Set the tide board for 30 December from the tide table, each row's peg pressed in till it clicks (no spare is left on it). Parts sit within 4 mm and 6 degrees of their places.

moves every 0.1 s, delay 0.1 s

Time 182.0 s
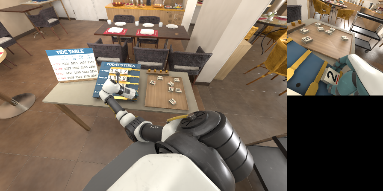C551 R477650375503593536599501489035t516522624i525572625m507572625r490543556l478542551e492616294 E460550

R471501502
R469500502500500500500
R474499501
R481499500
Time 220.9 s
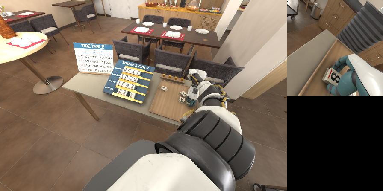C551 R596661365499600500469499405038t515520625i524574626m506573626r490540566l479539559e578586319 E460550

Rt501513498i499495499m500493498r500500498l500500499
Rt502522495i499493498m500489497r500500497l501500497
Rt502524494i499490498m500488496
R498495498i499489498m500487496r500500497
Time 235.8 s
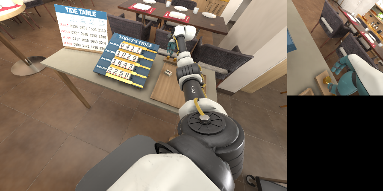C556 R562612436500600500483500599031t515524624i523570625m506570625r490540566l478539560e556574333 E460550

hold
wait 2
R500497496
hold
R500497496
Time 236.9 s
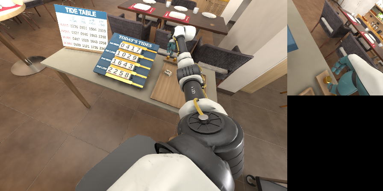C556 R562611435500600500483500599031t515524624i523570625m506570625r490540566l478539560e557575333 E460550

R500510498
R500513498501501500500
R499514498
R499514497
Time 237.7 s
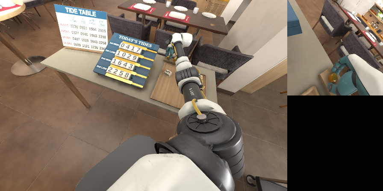C556 R562621435500600500484500599031t515524624i523570625m506570625r490540566l478539560e557578332 E460550

hold
R500498497t500505500i500495500m500495500
R500499497
Ri500495500m500495500
Rt500504500i500495500m500495500
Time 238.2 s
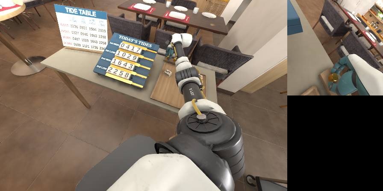C556 R562621435500600500484500599023t515528624i524566625m506566625r490540566l478539560e557578332 E460550

R500497497t500503500i500495500m500495500
Rt500503500i500495500m500495500
Rt500499500i500499500m500497500
Rt500508498i499496499m500497499r500500499l501500499
R499497497t501517495i499492497m500493496r500500497l501500497
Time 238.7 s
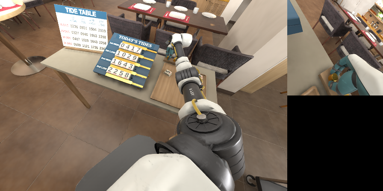C556 R562621435500600500484500599017t515529625i524561626m506561626r490540566l478539560e557578332 E460550

R499496497t502520493i499491496m499492495
R499493497t501515495i499493497m499493496r500500497
R500488498t501516495i498492497m499493497r500500497l501500498
R498479498t501515496i498491498r500500497l501500498
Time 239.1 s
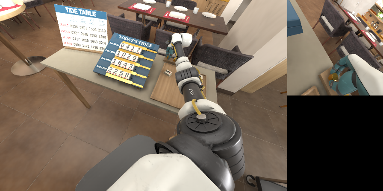C556 R562621435500600500484500599014t515532624i524561625m506561624r490540563l479539557e557578332 E460550

R495470497501502500500r500500497l500500498
R489459495502506501500t502517495i499489497m500492497r500500497l500500498
R481453493503509501500t502519493i498488496m500491496l500500498
R471446491505513501500t502522492i498487495m500490496r500501497l500501498
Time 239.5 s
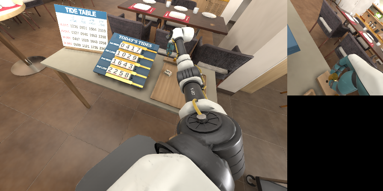C556 R560610435500600502487498599014t515532624i524561626m506561625r490540560l479539554e559578331 E460550

R462444488506516502500l500501498
R456446483508519502500
R452452479509521501500r499501499l500501499
R447464472509523501500
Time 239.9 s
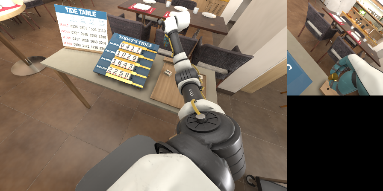C556 R546589432499599510509490599013t515532624i524560625m506560625r491541557l479540552e556580331 E460550

R442477467510524501500
R441495462510524500500t503522492r500502499l500501499
R442507459509523500500
R449517460508520499500
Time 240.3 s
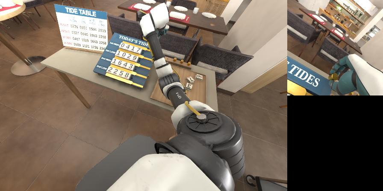C556 R525580420504597524540476588013t515532624i524560625m506560625r490542557l478541551e535591329 E460550

R459520465506515498500
R472519475504510498500
R483514484502506499500
R492507492
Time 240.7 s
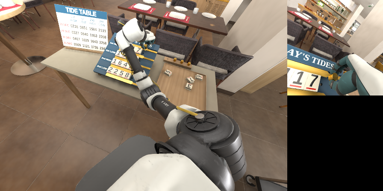C556 R508587407511594532559468574013t515532624i524560625m506560625r490543556l478542551e516601319 E460550

hold
hold
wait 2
Rt504522492
hold
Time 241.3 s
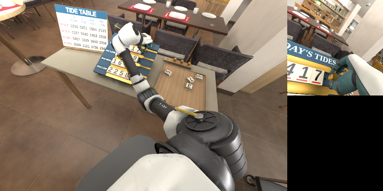C556 R506589405512594532560467573013t515532624i524560625m506560625r490543556l478542551e514603317 E460550

R500498500
hold
hold
hold
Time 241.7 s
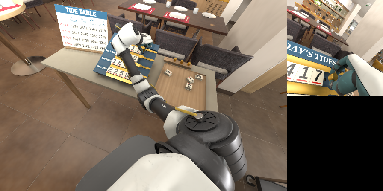C556 R506589406512594532560467573013t515532624i524560625m506560625r490543556l478542551e514603317 E460550

R499501500
R498505502
R498508504501501500500
R499508504
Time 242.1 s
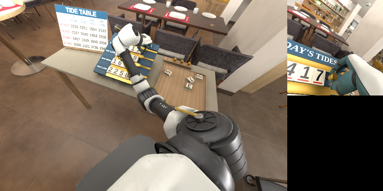C556 R506591407512594532560467573013t515532624i524560625m506560625r490543556l478542551e514603317 E460550

R500508503
R500506502
R499503501
R498501500
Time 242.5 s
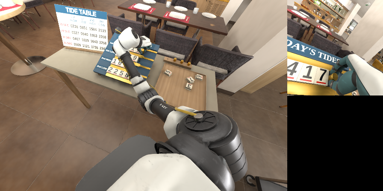C556 R506595408512594533561467572013t515532624i524560625m506560625r490543556l478542551e514604316 E460550

R498502499
R499505500
R500506500
R501507501
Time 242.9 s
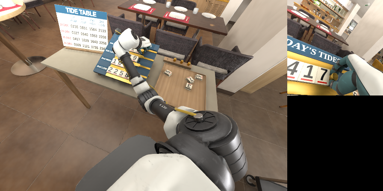C556 R505596409513593533561466572013t515532624i524560625m506560625r490543556l478542551e514604316 E460550

hold
hold
hold
R501507501t505529487i496483493m500487494
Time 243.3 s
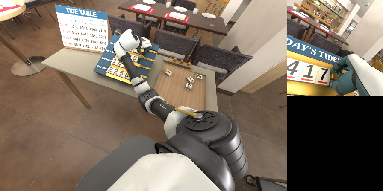C556 R506596410513593534561466572013t515532624i524560625m506560625r490543556l478542551e515604316 E460550

R501511502t505531486i496482492m500486494
R502514502t505532486i496481492
R502516503
R501515503t503531486i497483493m499484492
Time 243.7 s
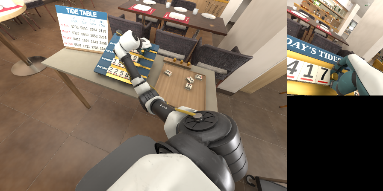C556 R506598411512593534561466572013t516532624i523560625m507560625r490543556l478542551e516605317 E460550

R500514502
hold
R500515502
hold
R500515503
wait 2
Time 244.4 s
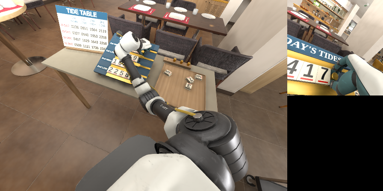C556 R506598411512593535561465571013t516532624i524560625m507560624r490543556l478542551e516605317 E460550

R500507501t501517495i499491497m499492497
R499499499t500501500i500500501m500499500
R499497498t500498500i500502500m500502500
R499496498t500496500i499504500m500504500
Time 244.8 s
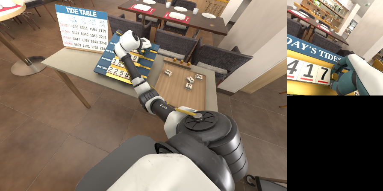C556 R506597410512593533561466572015t515531624i524561626m507561625r490543556l478542551e516605316 E460550

R498493496t500493500i500509500m500509500r500499502l500499501
R498487494t500492500i500510500m500509500r500497503l501497503
R499478493t500492500i500508500m499506500r500498506l500499504
R502470494i500502500m499502501r500499504l500499503
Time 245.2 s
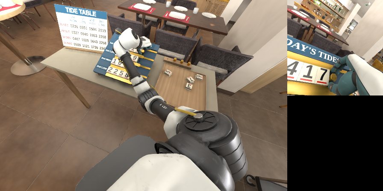C556 R506594408512594533561467572030t515524624i524569625m507570625r490541558l478540552e515604316 E460550

R511462498498501500500t500500501l500499506
R522458504497503500500m500499500r500501504
R538460512495505500500t500503501i500499500
R551469517493506500500t500502500l501500502
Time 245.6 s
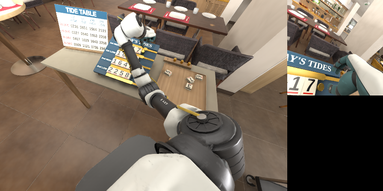C556 R512580409513594530563469571033t515522625i524570625m506570625r490541563l478539559e514597322 E460550

R561483520493507500500r500500502
R566497519493507501500r500499501
R569511517493508502500
R569519514493509503500
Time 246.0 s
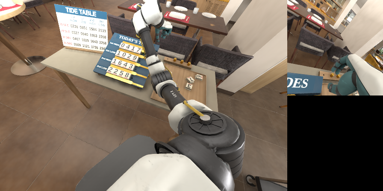C556 R537576417514597518570477568031t515524625i524570625m506570625r490541566l479539560e528587331 E460550

R569526511494510503500
R568528508495510504500
R569531505496510504500
R567532503496510504500
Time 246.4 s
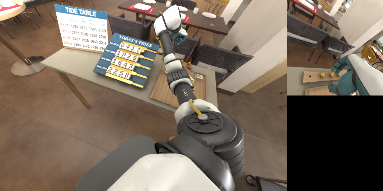C556 R564587421511599508579487560031t515524625i524570625m506570625r490540566l479539560e547582332 E460550

R567535501496510505500
R564535499497510505500
R557533496498509504500
R548530493499508504500
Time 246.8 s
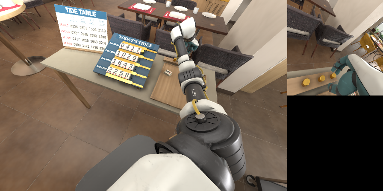C556 R591602422504600501588496548031t515524625i524570625m506570625r490540566l479539560e560578331 E460550

R533523493499506503500
R520515494500504502500
R508506496
hold
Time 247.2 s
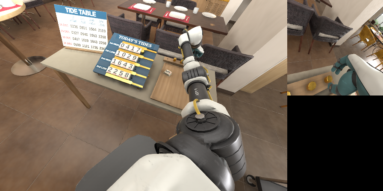C556 R603611420500600500591500541031t515524625i524570625m506570625r490540566l479539560e564576330 E460550

hold
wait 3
R499498496
hold
hold
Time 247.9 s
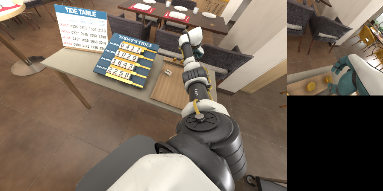C556 R603611420500600500591500541031t515524625i524570625m506570625r490540566l479539560e565576330 E460550

hold
R500501497
R501504497
R501509497499500500500
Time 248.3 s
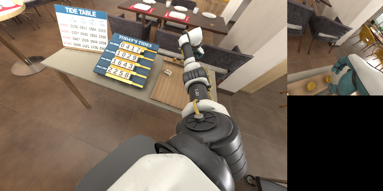C556 R603612420500600500591500541031t515524625i524570625m506570625r490540566l479539560e565576330 E460550

R501513497
R500515497
R501514497
R500510497
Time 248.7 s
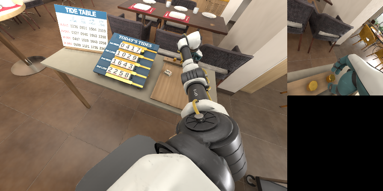C556 R604618420500600499591500541031t515524625i524570625m506570625r490540566l479539560e563577330 E460550

R500506497
hold
hold
hold
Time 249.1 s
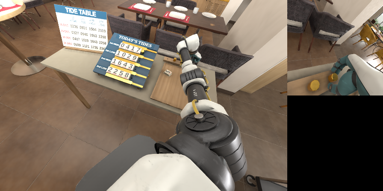C556 R604621420500600499591500541031t515524625i524570625m506570625r490540566l479539560e563578330 E460550

hold
hold
hold
R500497497
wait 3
Rt500505500i500495500m500496500
R499499497
Rt500505500i500495500m500496500
R499498497t500505500i500495500m500495500
